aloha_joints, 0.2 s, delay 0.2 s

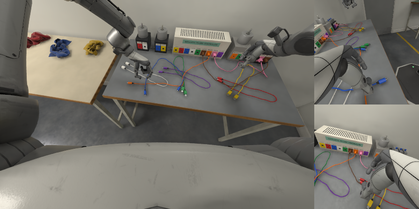R joints 102 105 -110 116 -102 41 -108, 539 -406 1035, 10 32 -94, 90 -43 -5, 13, tips 16 30 123, 18 72 124, 7 47 80, -11 43 71. L joints 111 32 -138 83 -161 -50 -85, 550 78 912, -41 -2 -91, -5 100 0, 13, tips 16 -30 122, 18 -72 123, 7 -47 80, -11 -43 71. Torso joints 712. Base. Head 0 62. Camera 120 -2 1391, 47 0 -88, 0 -100 0
[1.944, 0.557, -2.413, 1.450, -2.817, -0.880, -1.483, 0.13, 0.016, -0.030, 0.122, 0.018, -0.072, 0.123, 0.007, -0.047, 0.080, -0.011, -0.043, 0.071, 1.778, 1.828, -1.923, 2.022, -1.778, 0.716, -1.893, 0.13, 0.016, 0.030, 0.123, 0.018, 0.072, 0.124, 0.007, 0.047, 0.080, -0.011, 0.043, 0.071, 0.712, 0.000, 0.000, 0.000, -0.001, 1.081]

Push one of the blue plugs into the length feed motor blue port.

[1.939, 0.559, -2.413, 1.474, -2.811, -0.853, -1.494, 0.13, 0.016, -0.030, 0.122, 0.017, -0.072, 0.123, 0.007, -0.047, 0.080, -0.011, -0.043, 0.071, 1.778, 1.828, -1.923, 2.022, -1.778, 0.716, -1.893, 0.12, 0.016, 0.030, 0.123, 0.018, 0.071, 0.123, 0.007, 0.047, 0.080, -0.011, 0.043, 0.071, 0.711, 0.000, 0.000, 0.000, -0.002, 1.081]
